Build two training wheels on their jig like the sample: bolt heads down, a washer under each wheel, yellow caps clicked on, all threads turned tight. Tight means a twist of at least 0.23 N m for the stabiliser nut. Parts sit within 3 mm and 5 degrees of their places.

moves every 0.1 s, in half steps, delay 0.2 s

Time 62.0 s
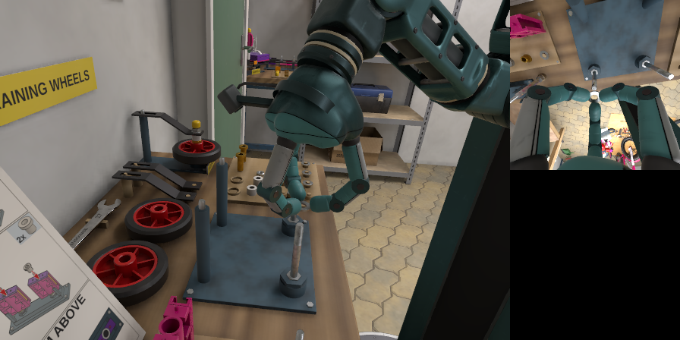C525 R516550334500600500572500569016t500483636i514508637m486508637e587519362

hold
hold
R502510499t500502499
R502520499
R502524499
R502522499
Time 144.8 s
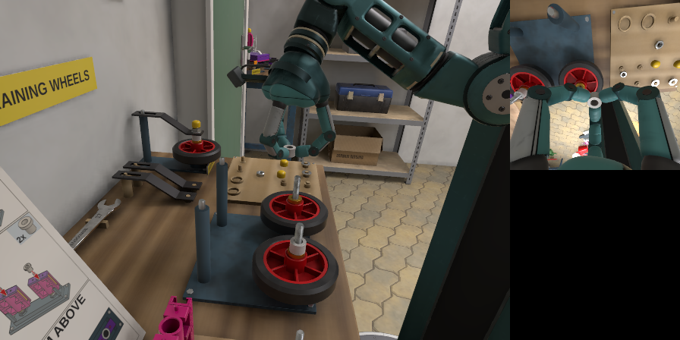C525 R517550373500600501565499576015t500483635i513508636m487508636e585519365

R505518485
R500514497
Ri495496496m505496496
Ri495496496m505496496
Ri495496496m505495496
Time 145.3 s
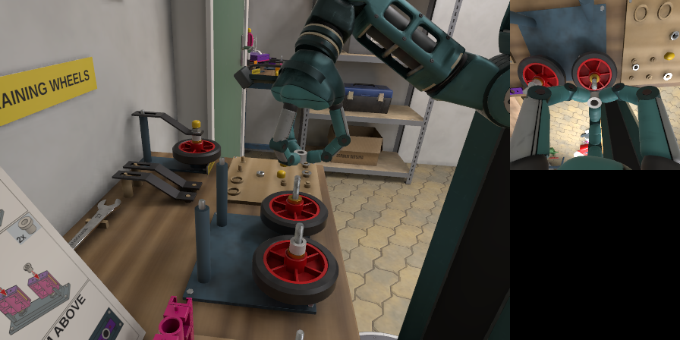C525 R520550366500600501565500576015t500483635i513508636m487508636e589519364

Ri495496497m505495497
Ri495496497m505495497
Ri495496496m505495496
Ri495496496m505495496
Ri495496496m505495496
Ri495496496m505495496
R502504499i495496496m505495496
R502516499i495496496m505495496
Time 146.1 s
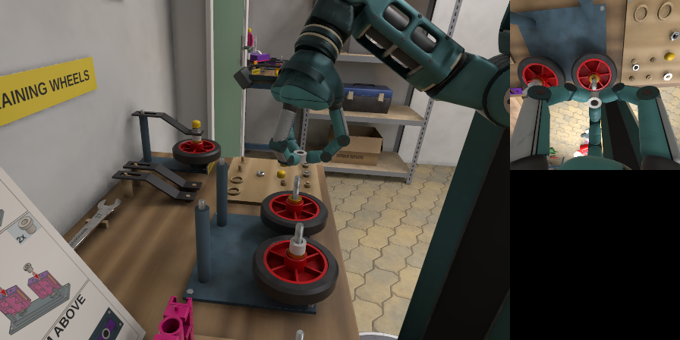C525 R520550366500600500565500576015t500483635i513508636m487508636e589519364

R502524499i495495496m505495496
R500526500i495495496m505495496
R500522500i495495496m505495496
R500516500i495495496m505495496
R500512500i495495496m505495496
